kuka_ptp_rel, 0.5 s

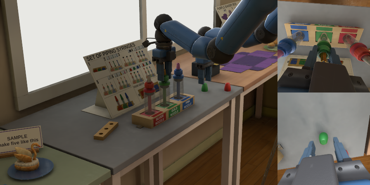R joints 8 31 57 0 -88 -6, 608 -289 915, -1 0 -100, -4 -100 0, 53. L joints -16 32 74 0 -106 -170, 599 63 1025, 0 -1 -100, 12 99 -1, 35. Torso joints 817. Base. Camera -394 1478 1554, 59 -74 -33, -79 -62 -3

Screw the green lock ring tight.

R: PTP_REL {A1 0.01, A2 -0.07, A3 0.14, A4 0.01, A5 -0.06, A6 -0.01}
L: PTP_REL {A1 -0.06, A2 -0.08, A3 0.24, A4 0.01, A5 -0.04, A6 8.77}
L: GRIP(44.9)
